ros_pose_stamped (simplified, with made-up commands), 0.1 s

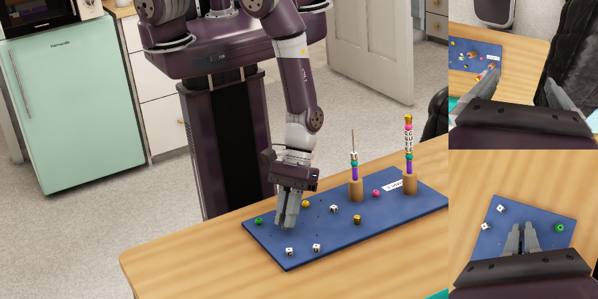R 441 -119 43, 25 -45 -86, -88 -48 -1, 13. L 344 364 350, 0 0 -100, 0 100 0, 94. Base. Camera 1473 -590 778, -85 30 -43, 39 91 -15
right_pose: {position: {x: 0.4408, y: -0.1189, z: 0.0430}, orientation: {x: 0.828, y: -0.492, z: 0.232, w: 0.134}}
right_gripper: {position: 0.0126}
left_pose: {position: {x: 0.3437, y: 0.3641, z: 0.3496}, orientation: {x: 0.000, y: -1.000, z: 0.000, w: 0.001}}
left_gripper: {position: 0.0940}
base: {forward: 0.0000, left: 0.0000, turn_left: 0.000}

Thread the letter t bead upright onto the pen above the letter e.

right_pose: {position: {x: 0.4333, y: -0.0869, z: 0.0807}, orientation: {x: 0.880, y: -0.391, z: 0.246, w: 0.105}}
right_gripper: {position: 0.0076}
left_pose: {position: {x: 0.3435, y: 0.3642, z: 0.3497}, orientation: {x: 0.000, y: -1.000, z: 0.000, w: 0.001}}
